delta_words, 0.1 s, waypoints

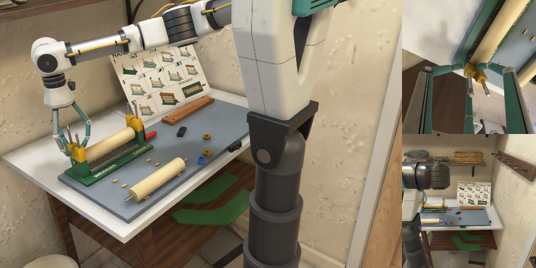R -403 589 971, 5 100 -3, 78 -6 -62, 38, tips 0 -25 200, 22 13 199, -22 13 200. Base. Camera 706, -1 49 87, 100 3 0

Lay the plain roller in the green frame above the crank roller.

R up 19 tipaway 0 close 1t500502499i499500500m500500500 B500500500
